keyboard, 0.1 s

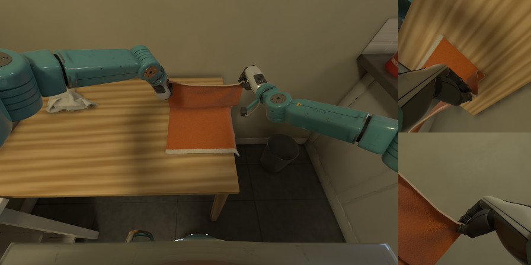R 167 431 552, -14 72 68, -15 -70 70, 0, tips 16 38 125, 22 50 125, 3 46 125. L -127 448 558, 11 40 91, -14 -90 42, 0, tips 14 -38 125, 22 -47 125, 3 -50 125. Base. Head 0 54. Camera 658, 0 81 58, 100 0 0

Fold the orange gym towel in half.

R> f8 s9 k1 L> f7 s8 k1
